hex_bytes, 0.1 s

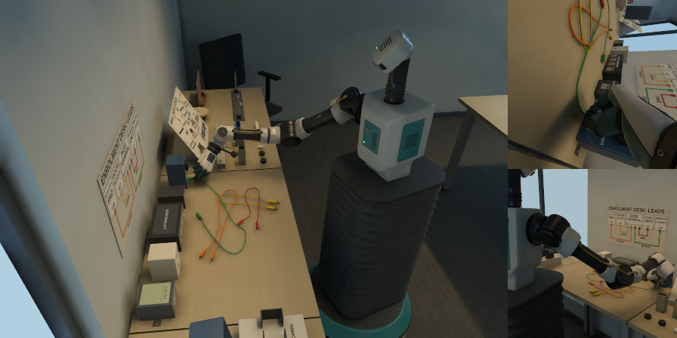R -280 1015 1378, -70 71 -6, 9 0 -100, 0, tips 17 36 124, 19 52 126, 7 45 63, -10 42 56, -22 42 51. Base. Camera 1048, -1 58 82, 100 1 0

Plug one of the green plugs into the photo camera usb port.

7F67FF807800800800FF6800800800800800800800800800800800800800800800800800800
